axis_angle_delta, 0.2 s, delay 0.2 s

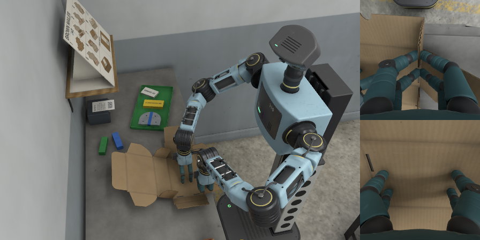R 442 -36 15, 0 0 -100, 0 100 0, 105, tips 19 -61 131, 19 60 131, -19 60 131, -19 -61 131. L 386 102 67, 1 -9 -100, -1 100 -9, 0, tips 19 5 130, 19 -7 130, -19 -5 130, -19 5 130. Base. Camera 624 830 1249, -13 -69 -72, -98 20 -1

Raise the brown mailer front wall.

right position: -0.2 -0.1 -0.8; rotation: -0.29 0.30 0.91 0.4; gripper: 9.1; thumb: -0.1 0.2 0.0; index: 0.0 -0.2 0.1; middle: 0.0 -0.1 0.1; ring: 0.0 0.2 0.1
left position: 3.9 -0.1 -1.1; rotation: -0.02 -1.00 -0.04 4.8; thumb: 0.0 -2.5 -1.8; index: 0.0 3.9 -3.2; middle: 0.0 3.6 -3.1; ring: 0.0 -3.5 -3.0
base: 0.0 0.0 0.0
